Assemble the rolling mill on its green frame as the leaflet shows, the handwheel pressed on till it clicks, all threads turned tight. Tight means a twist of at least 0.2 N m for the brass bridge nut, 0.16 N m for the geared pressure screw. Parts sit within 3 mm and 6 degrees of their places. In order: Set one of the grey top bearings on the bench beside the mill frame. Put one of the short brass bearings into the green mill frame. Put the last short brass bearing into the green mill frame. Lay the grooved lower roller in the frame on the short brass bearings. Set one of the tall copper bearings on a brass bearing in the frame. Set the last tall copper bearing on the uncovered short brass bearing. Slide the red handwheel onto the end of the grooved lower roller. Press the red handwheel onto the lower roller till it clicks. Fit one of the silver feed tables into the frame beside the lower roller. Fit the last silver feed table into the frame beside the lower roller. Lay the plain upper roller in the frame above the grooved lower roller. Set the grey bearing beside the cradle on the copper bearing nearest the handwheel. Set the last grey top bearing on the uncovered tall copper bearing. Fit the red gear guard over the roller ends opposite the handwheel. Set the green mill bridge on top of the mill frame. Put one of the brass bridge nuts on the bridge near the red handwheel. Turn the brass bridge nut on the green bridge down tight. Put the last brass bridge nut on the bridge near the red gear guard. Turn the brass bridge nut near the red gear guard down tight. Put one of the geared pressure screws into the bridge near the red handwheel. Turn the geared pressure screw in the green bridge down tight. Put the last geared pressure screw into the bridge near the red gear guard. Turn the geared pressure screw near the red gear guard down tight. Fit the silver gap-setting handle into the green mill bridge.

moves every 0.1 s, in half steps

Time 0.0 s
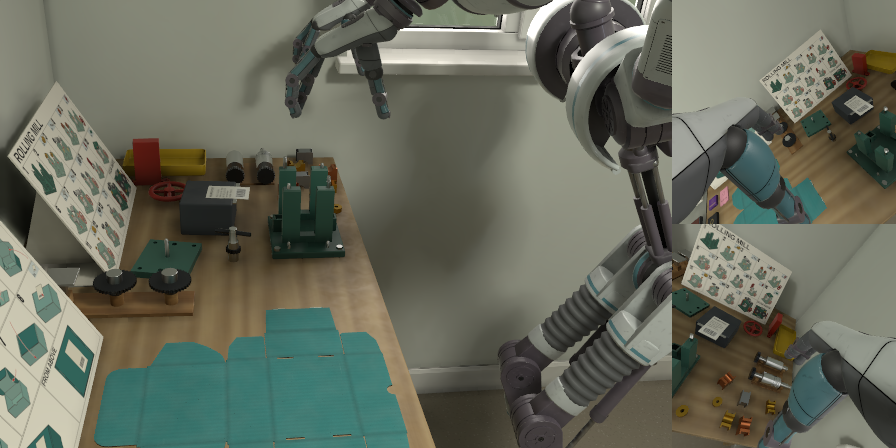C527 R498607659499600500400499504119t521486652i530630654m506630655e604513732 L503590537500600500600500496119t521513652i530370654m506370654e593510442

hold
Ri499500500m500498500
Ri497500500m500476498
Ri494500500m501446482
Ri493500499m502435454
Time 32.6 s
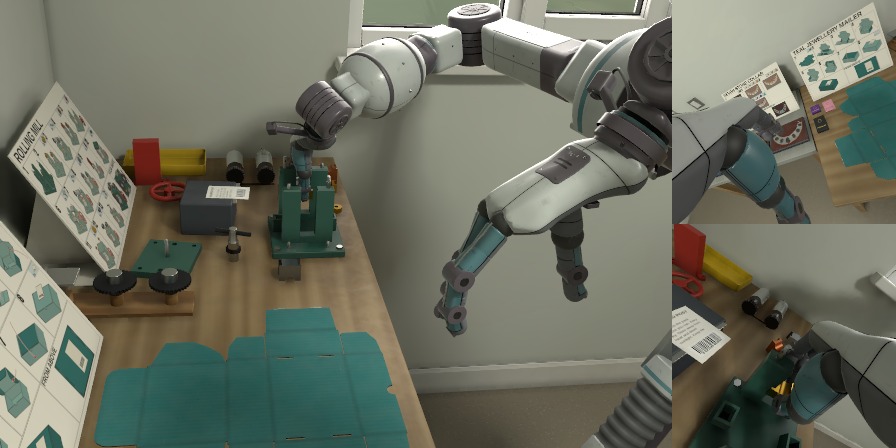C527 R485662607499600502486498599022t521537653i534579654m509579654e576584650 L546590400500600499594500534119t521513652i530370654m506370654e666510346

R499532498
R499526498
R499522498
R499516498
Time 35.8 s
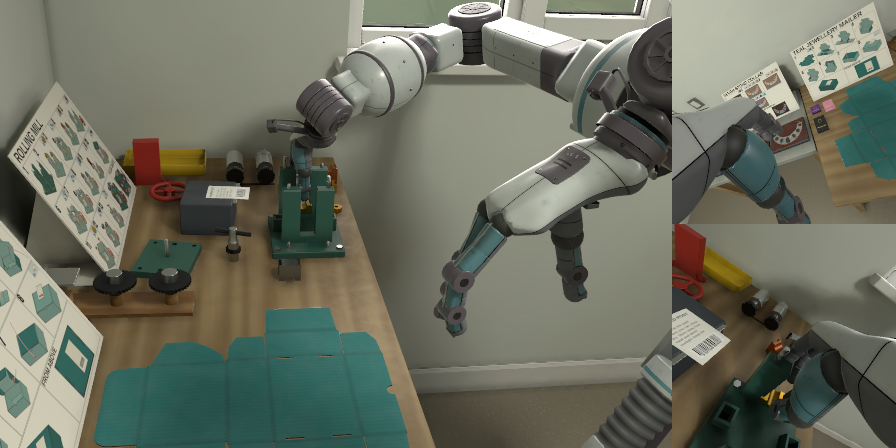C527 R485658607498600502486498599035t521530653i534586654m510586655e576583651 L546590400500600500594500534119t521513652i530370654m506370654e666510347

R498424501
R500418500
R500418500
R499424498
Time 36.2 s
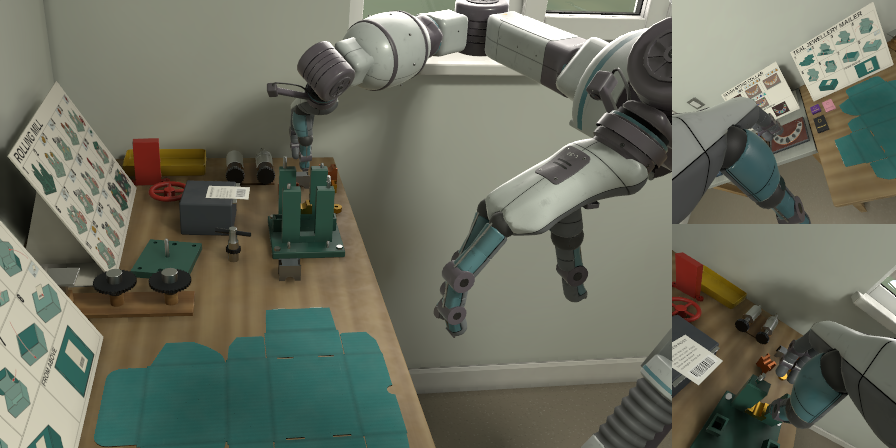C527 R485640607498600502486498599035t521530653i534586654m510586655e578579651 L546590400500600499594500534119t521513652i530370654m506370654e666510347

R500434500
R500446500
R500458500
R500478500
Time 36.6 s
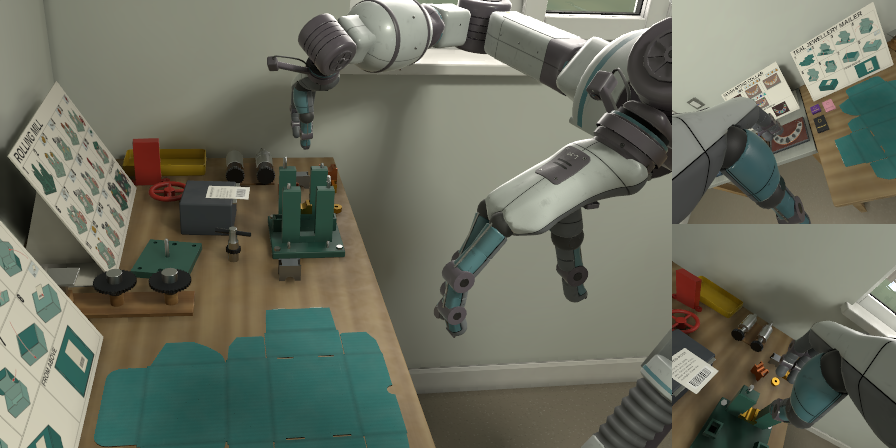C527 R485629607498600502486498599035t521530653i534586654m510586655e579578652 L546590400500600499594500534119t521513652i530370654m506370654e666510347

hold
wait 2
Rt500495501i499506502m499495497
Rt500482502i496521503m498480483
Rt500469501i494530501m498473464
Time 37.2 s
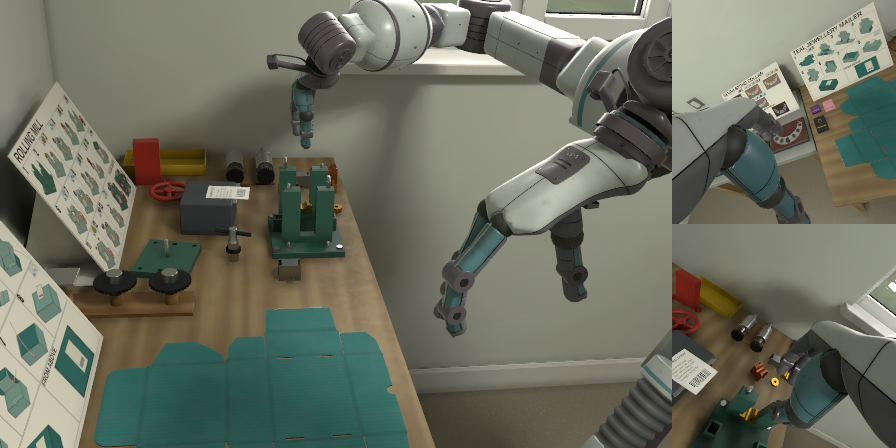C527 R485629607499600502486498599042t521523655i533595657m508577648e578578651 L546590400500600500594500534119t521513652i530370654m506370654e666510347

Rt500467499i491533497m499477452
Rt500474496i493522496m501490461
Ri494511497m501497482
Rm501499493
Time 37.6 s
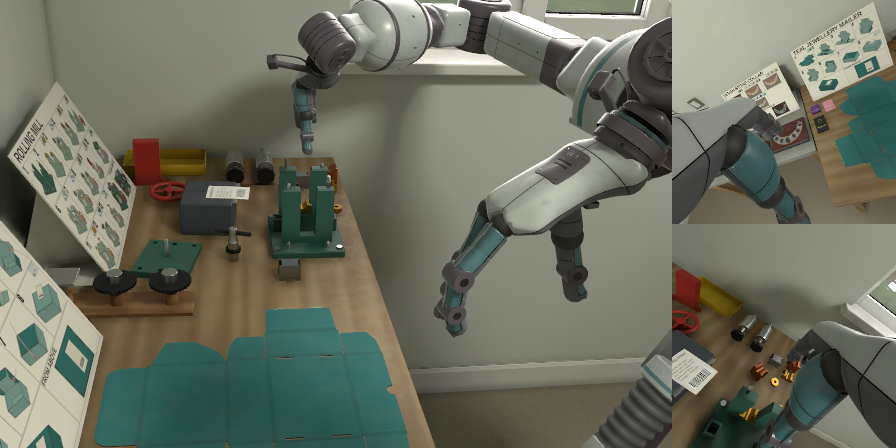C527 R485629607499600502486498599082t521488652i523628654m508554597e578578651 L546590400500600500594500534119t521513652i530370654m506370654e666510346

Rm500500496
Rt500505501i499499500
R502504511499496498500t500509501i500496501
R505510527500492497500t500511501i500494501e528468510
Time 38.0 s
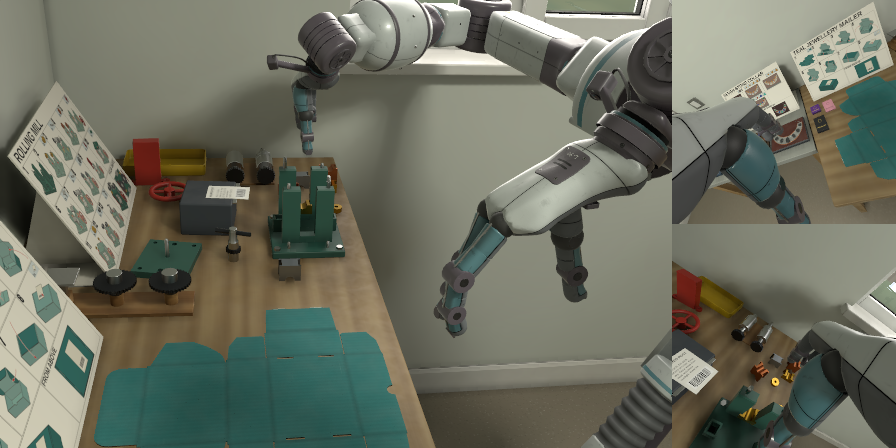C527 R485630608499600502484498599077t521492653i521623655m508554594e579577652 L546590400500600500594500534119t521513652i530370654m506370654e666510346

R513516545502484496500t500511500i500493500e547446514
R518522556500476494500t500510500i500494499e560428514
R520524565502464490500t500510500i500495498
R518524569504452489500t500511500i500494499
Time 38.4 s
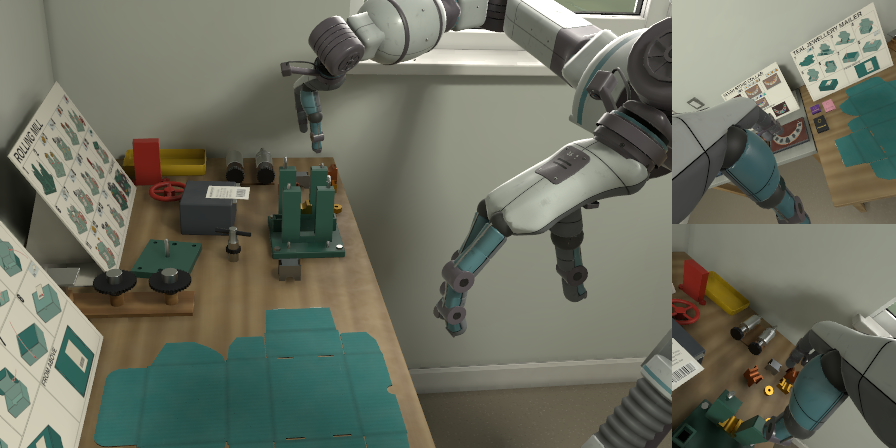C527 R489634619504600504466498594058t521505653i522613655m508554594e591563654 L546590400500600500594500534119t521513652i530370654m506370654e666510346

R517526565505446488500t500511500i500492500
R515524556505444488500t500511500i500490500
R514524549508444488500t500504500i500490500
R513524545509442489500t500502500i500495500
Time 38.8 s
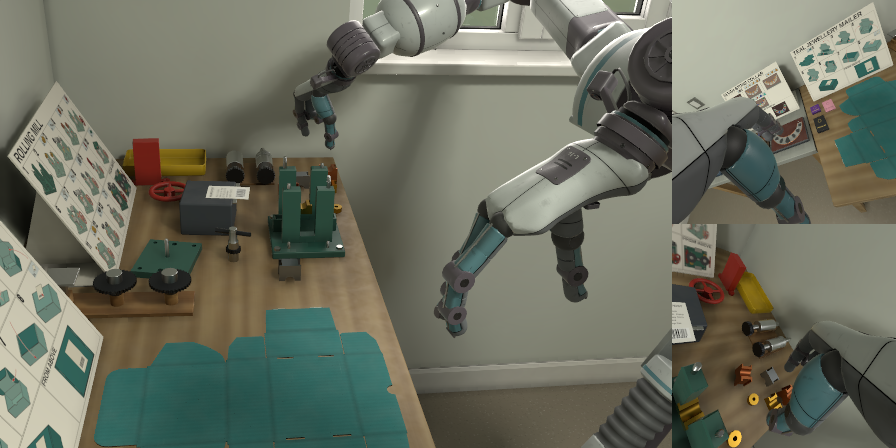C527 R492640632512598513431499572040t521518653i522602655m508554594e603548654 L546590400500600500594500534119t521513652i530370654m506370654e666510346

R513526542511442491500t500502500i500495500
R513528542510442494500t500499500i500499500
R514532543512442495500t500504500i500494500m500500498
R517536546513444497500t500501500i500498500m500500499
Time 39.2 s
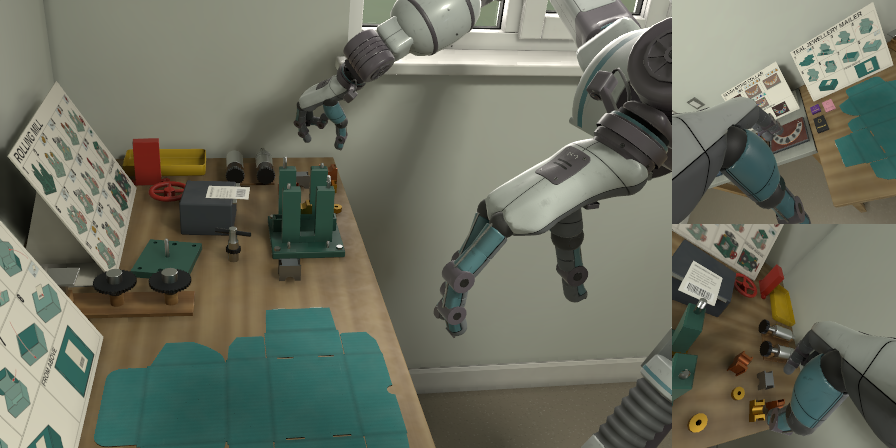C527 R495646642510596527407500536037t521518653i522597655m508554593e611539652 L546590400500600500594500534119t521513652i530370654m506370654e666510346

R517546546514446498500t500504500i500496500
R515558548513448499500t500500501i500501500
R514564541510458499500t500500501i499500500
R511562528507470499500t500499500i500501500
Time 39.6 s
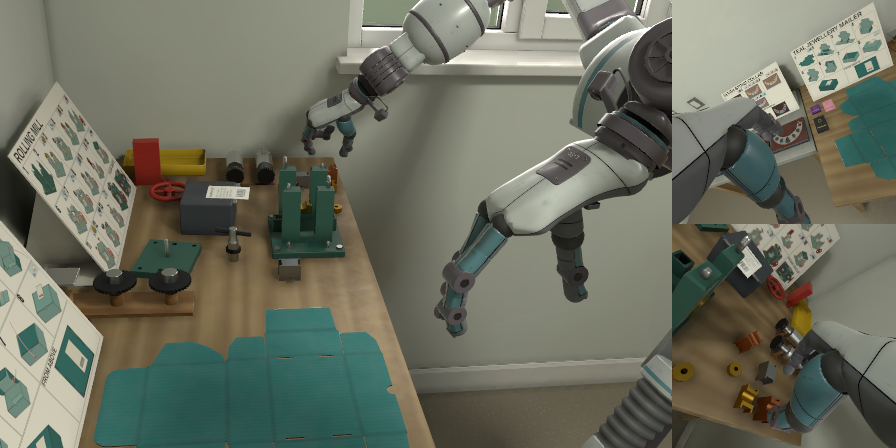C527 R498657652500592539400500500035t521520654i522596655m508554592e614537652 L546590400500600500594500534119t521513652i530370654m506370654e666510346

R508554515506482500500
R504540507503490500500
R500524500
hold
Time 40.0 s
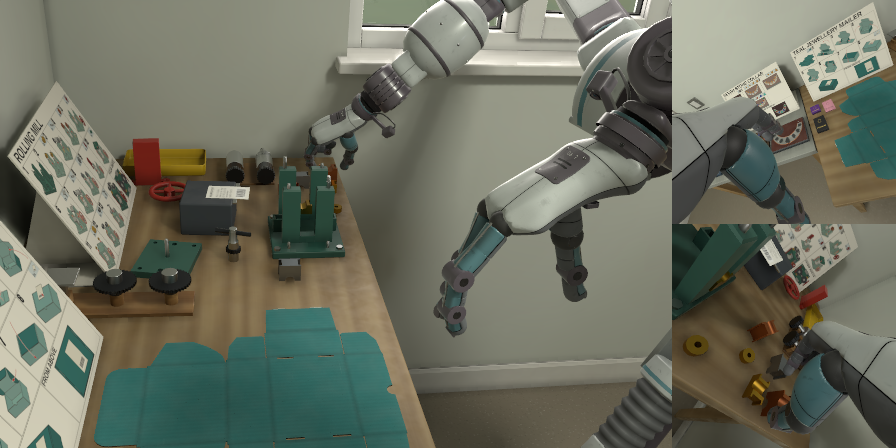C527 R499667654496591540400500490035t521520653i522596655m508554592e613542654 L546590400500600500594500534119t521513652i530370654m506370654e666510346

R500500500
hold
hold
hold
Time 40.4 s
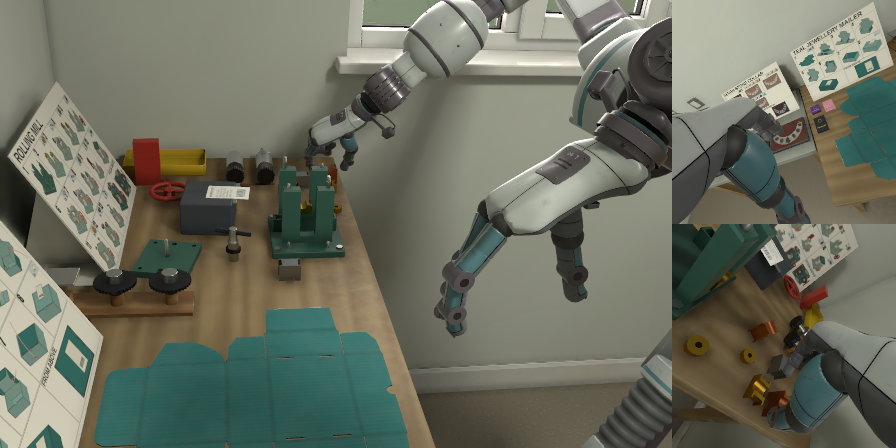C527 R499667654496591541400500491035t521520653i522596655m508554592e613542654 L546590400500600500594500534119t521513652i530370654m506370654e666510346

R503512497
R506522492
R506530489
R506534492
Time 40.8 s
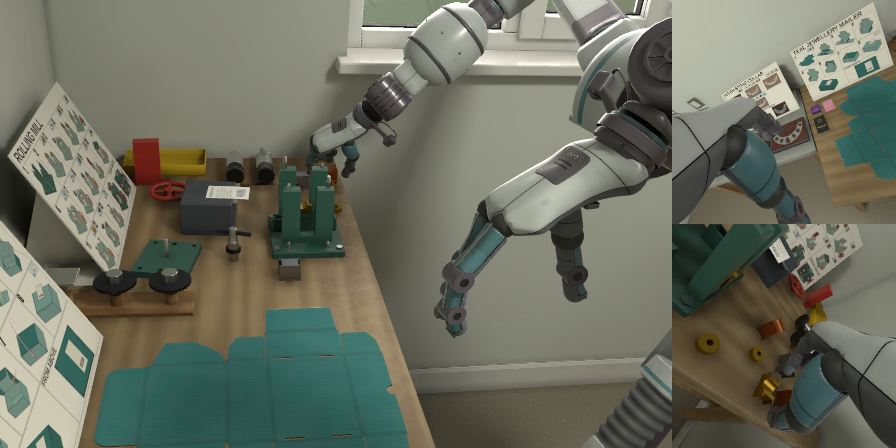C527 R500672653496591540400500491035t521520653i522596655m508554592e612545655 L546590400500600500594500534119t521513652i530370654m506370654e666510346

R503534495500498500500e501530510
R503528497e498524507
R500520500
R500516500
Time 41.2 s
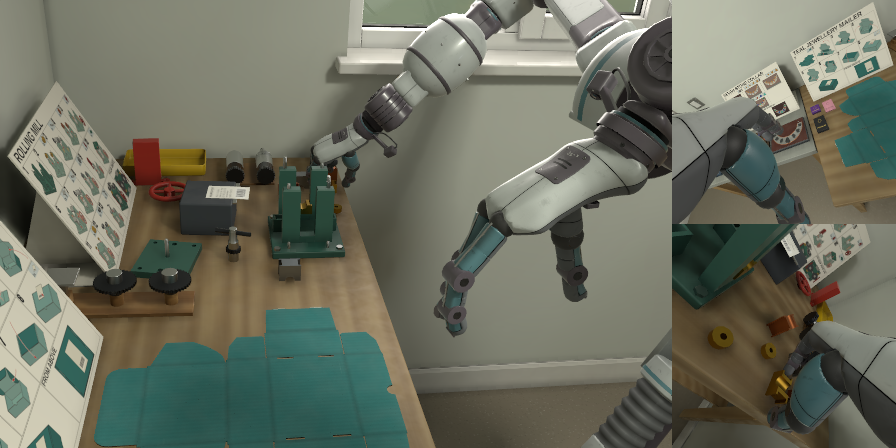C527 R500677652496591540401500490035t521520653i522596655m508554592e611550656 L546590400500600500594500534119t521513652i530370654m506370654e666510346

hold
hold
hold
Rt500504500i500496500
Rt500506500i500495500
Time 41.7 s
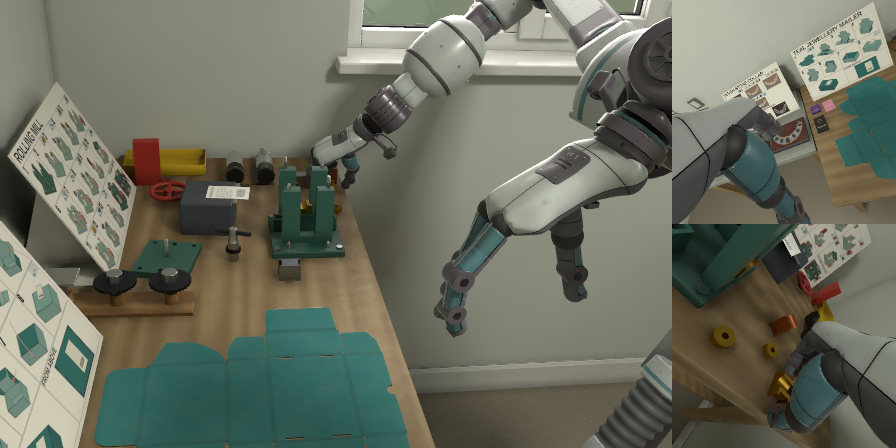C527 R500678652496591541401500490034t521520653i522595655m508554592e611551656 L546590400500600500594500534119t521513652i530370654m506370654e666510347

Ri500495500
Rt500505500i500495500
Rt500504500i500495500
Rt500504500i500495500
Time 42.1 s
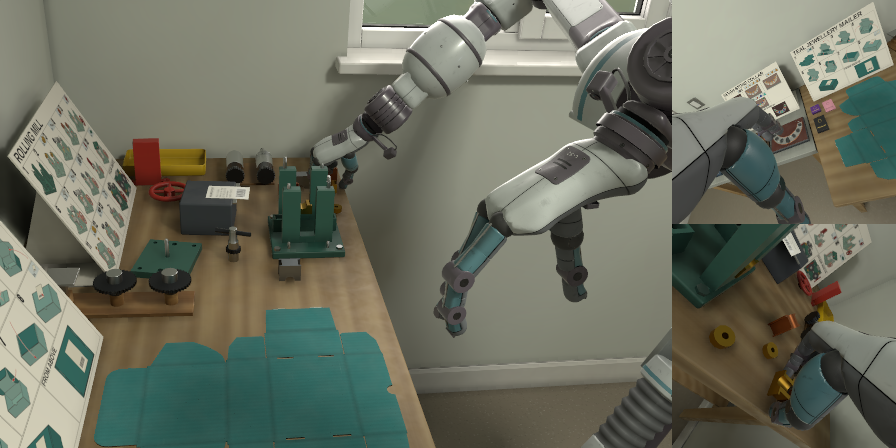C527 R500678652496591541401500490024t521527654i522589655m508554592e611551656 L546590400500600500594500534119t521513652i530370654m506370654e666510347

Rt500504500i501495500
Rt500505500i500499500
Rt500505500
Rt500505500
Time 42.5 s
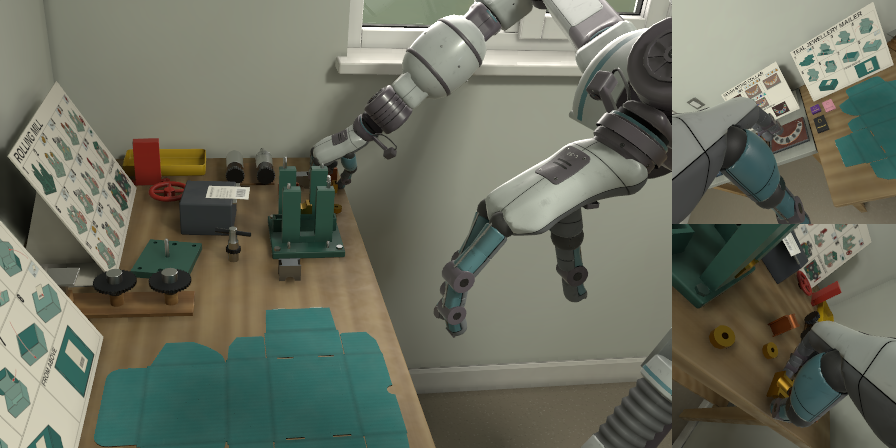C527 R500678652496591541401500490018t522532654i523587655m508554592e611551656 L546590400500600500594500534119t521513652i530370654m506370654e666510347

Rt500505500
Rt500505500
Rt500505500
Rt500503499i501495499
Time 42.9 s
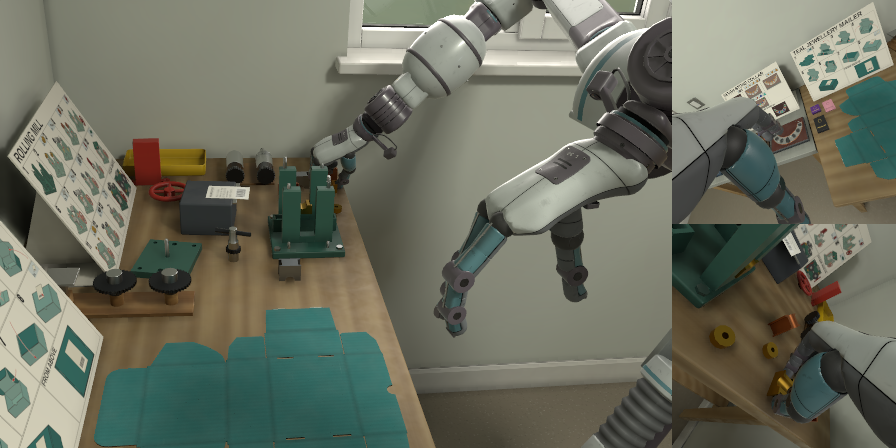C527 R500678652496591541401500490013t522538654i522587655m508554592e611551656 L546590400500600500594500534119t521513652i530370654m506370654e666510347

Rt500509497i501488498m500500497
Rt501516495i502482496m501500496
Rt501518494i502482495m501500496
Rt502519494i503482495m500500496
Rm500500496
